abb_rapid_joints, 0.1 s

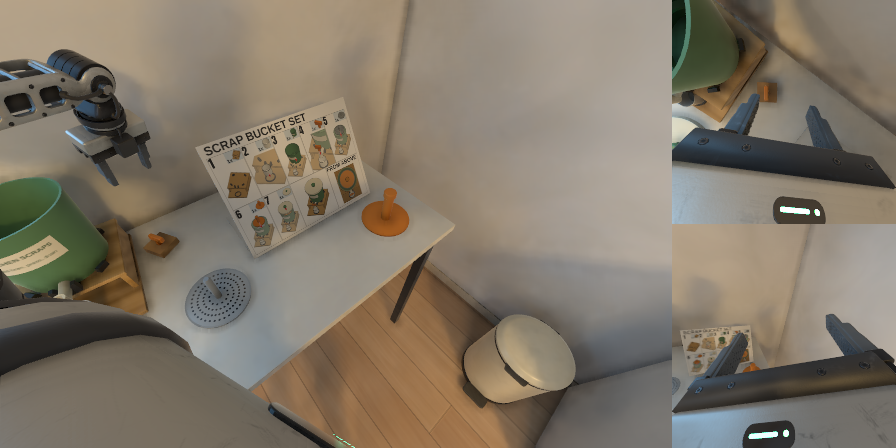R joints 82 54 -14 126 -100 77 7, 390 -180 684, 81 58 -7, 55 -72 43, 110. L joints 76 93 -83 84 -107 81 79, 330 649 228, -2 31 -95, 100 -7 -4, 66. Torso joints 469. Base. Head 26 49. Camera 110 34 580, 59 29 -75, 44 -90 0
T_ROB_R: MoveAbsJ [82.4,54.1,-14.4,126.1,-100.4,76.9,7.3], vmax, fine, tool0;
T_ROB_R: g_MoveTo 110.0;
T_ROB_L: MoveAbsJ [75.5,92.9,-83.3,83.9,-106.6,81.1,79.3], vmax, fine, tool0;
T_ROB_L: g_MoveTo 65.7;
Set_torso [469.3];
Set_base [0.0,0.0,0.0];
Set_head [25.9,48.7];

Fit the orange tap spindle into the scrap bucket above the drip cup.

T_ROB_L: MoveAbsJ [74.3,91.2,-83.7,81.6,-106.6,81.6,87.9], vmax, fine, tool0;
Set_head [25.7,48.7];
